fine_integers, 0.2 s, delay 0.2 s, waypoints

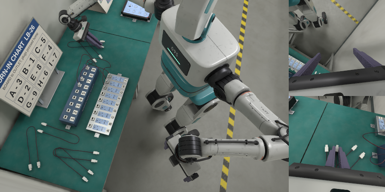R 340 -460 17, -47 40 -79, 64 76 0, 12. L 363 376 259, 0 0 -100, 0 100 0, 128. Base. Camera 561 436 1183, -23 -36 -91, -87 50 2
34024,-46032,1715,-8588,-23511,-2952,1196,36286,37617,25933,-1,31414,0,12800,0,0,0

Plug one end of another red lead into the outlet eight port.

34278,-45678,6405,-9054,-24353,-2512,0,36288,37611,25934,0,31415,1,12800,-1,0,-6
